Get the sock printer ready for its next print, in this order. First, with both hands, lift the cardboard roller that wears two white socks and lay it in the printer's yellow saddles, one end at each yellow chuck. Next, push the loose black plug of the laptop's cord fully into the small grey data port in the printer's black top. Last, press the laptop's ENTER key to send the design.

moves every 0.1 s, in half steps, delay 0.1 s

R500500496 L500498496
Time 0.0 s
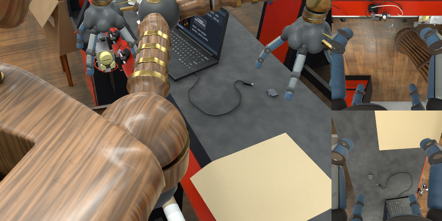C545 R602666459500600500408500538196t500390679i609500679m500609679r391500679e500616452 L457673492500600500592500462196t500610679i610500679m500390679r390500679e353616494

R489502509500496498500 L496500502502502498500
R470506529498492496500 L491504513504504496500
R448512552496486494500 L482508526504506496500
R430516574495478492500 L475510538505506494500
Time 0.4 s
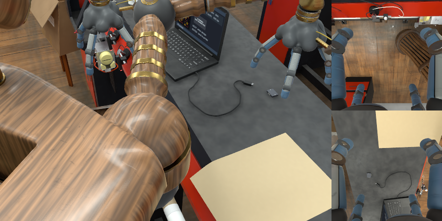C545 R598667464502600499406502534196t500390679i609500679m500609679r391500679e496617453 L456674494502600501592499460196t500610679i610500679m500390679r390500679e351617493

R419518585493476493500 L474510544507508491500
R417518587493476493500 L473512542509510489500
R423518585495476492500 L475512542509508489500
R427520582495476492500 L477510540507508491500
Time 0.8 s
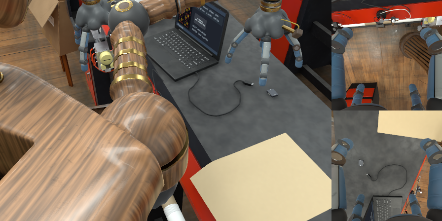C545 R581672483509599495402509516196t500390679i609500679m500609679r391500679e480622452 L450677505509599506588495454196t500610679i610500679m500390679r390500679e343621491

R426522580495476492500 L481510538507510491500
R427520582495476492500 L481510540509510491500
R427520582495476492500 L479510542509508491500
R425520583495476492500 L477510542509508491500
